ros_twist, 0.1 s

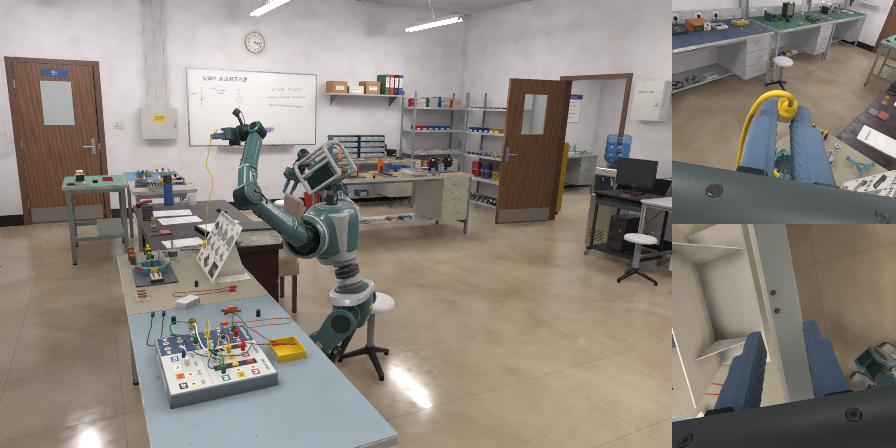R 385 -327 402, 44 0 -90, -65 -69 -32, 30. L 462 212 706, 98 -9 -15, -10 -99 -8, 12. Base. Camera -714 2009 846, 33 -92 -23, -94 -34 2

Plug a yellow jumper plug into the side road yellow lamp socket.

right_twist: {linear: {x: 0.000, y: 0.000, z: 0.000}, angular: {x: 0.00, y: 0.00, z: 0.00}}
right_gripper: {position: 0.030}
left_twist: {linear: {x: 0.000, y: 0.000, z: 0.000}, angular: {x: 0.00, y: 0.00, z: 0.00}}
left_gripper: {position: 0.000}
cmd_vel: {linear: {x: 0.000, y: 0.000}, angular: {z: 0.00}}
